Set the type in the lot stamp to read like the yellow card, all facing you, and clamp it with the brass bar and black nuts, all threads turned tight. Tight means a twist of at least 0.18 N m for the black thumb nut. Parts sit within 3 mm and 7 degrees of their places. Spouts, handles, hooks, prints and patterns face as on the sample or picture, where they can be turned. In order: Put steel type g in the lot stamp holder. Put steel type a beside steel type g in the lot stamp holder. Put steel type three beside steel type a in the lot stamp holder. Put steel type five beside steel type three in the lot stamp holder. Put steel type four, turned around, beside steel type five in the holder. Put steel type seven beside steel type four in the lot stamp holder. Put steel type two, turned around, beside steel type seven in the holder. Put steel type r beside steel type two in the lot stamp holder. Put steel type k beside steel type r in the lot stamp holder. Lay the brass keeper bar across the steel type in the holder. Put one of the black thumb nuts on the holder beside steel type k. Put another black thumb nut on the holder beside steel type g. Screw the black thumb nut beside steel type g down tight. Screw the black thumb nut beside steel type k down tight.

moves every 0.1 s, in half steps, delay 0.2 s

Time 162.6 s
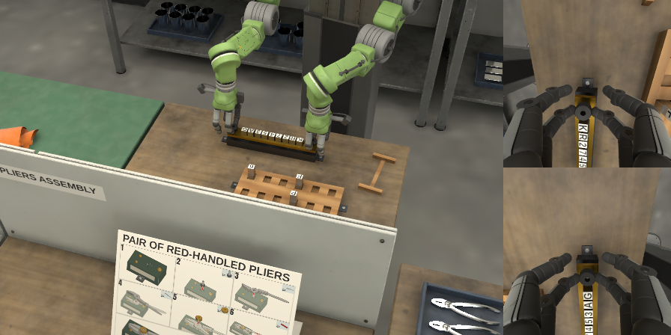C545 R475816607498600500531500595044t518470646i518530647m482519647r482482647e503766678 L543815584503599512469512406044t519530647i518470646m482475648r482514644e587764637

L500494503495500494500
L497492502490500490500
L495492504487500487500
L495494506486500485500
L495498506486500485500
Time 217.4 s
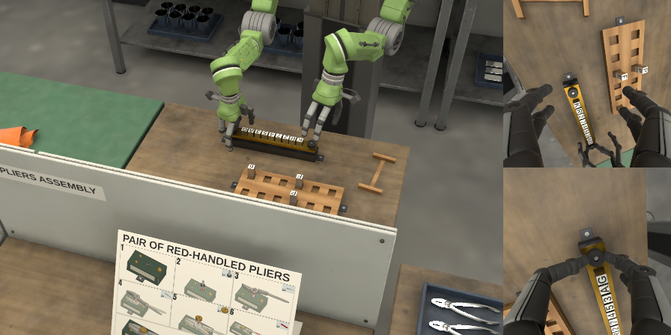C545 R481818601506599509554489583019t516496641i518531648m482561647r482439647e501768667 L543795580483597483448476418104t518560647i518440646m482439647r482561646e596765647

R494498502500516500500
R496498501500514500500
R497498502498510501500
hold
R498498501
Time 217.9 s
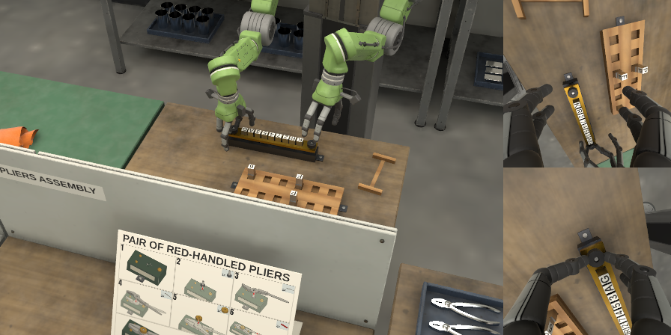C545 R480817601507599509564489576020t516496641i518532648m482561647r482439647e500768667 L543795580483597483448476418104t518560647i518440646m482439647r482561646e596765648

hold
hold
R498498501500506500500
R498500501500512500500
R497500500500516500500
R497498500499516498500
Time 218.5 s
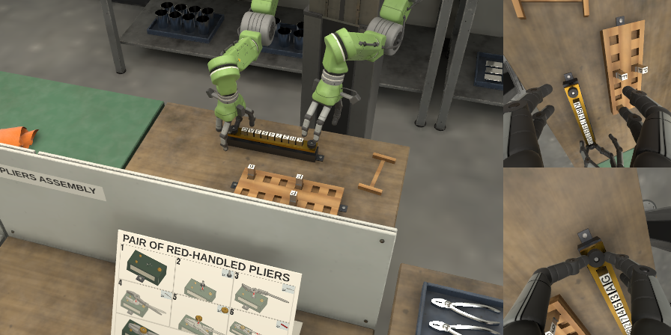C545 R480817601507599508566489574020t516496641i518532648m482561647r482439647e500768667 L543795580483597483448476418104t518560647i518440646m482439647r482561646e596765648

R499498498499514498500
R499498498498514501500
R499498498498514501500
R502498499500514500500
R502498499500510500500
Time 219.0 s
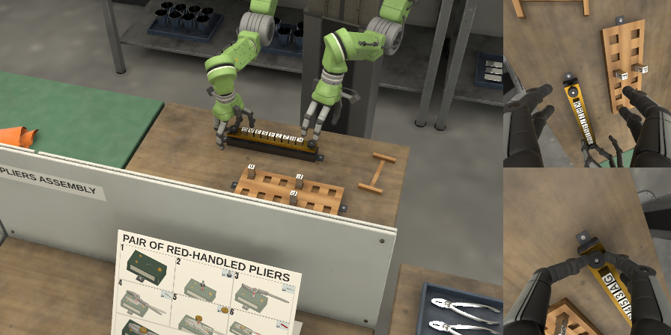C545 R479818601508599507576489564019t517497641i518532648m482561647r482439647e500769667 L543795580483597483448476418104t518560647i518440646m482439647r482561646e596765647

hold
R503498498
hold
Rt500510494i500476494
Rt500504498i500492499
Rt500499500i500501500m500501500r500499500
R511496501495502504500i500501500m500502500r500498500
R518494507492502509500t500498500i500501500m500503500r500497500
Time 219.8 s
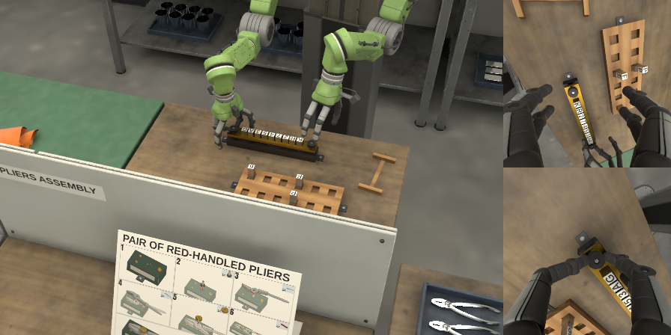C545 R479818601508599507579489560020t517496641i518533648m482561647r482439647e499769667 L543795580483597483448476418104t518560647i518440646m482439647r482561646e596765647

R520492513490500513500t500498500i500501500m500503500r500497500
R521490514491500512500t500493500i500506499m500506500r500494500
R516478511495500506500t501478502i500513499m500510500r500490500
R506464505497498502500t501462502i500516499
R493450498495492504500t501457502i500518499
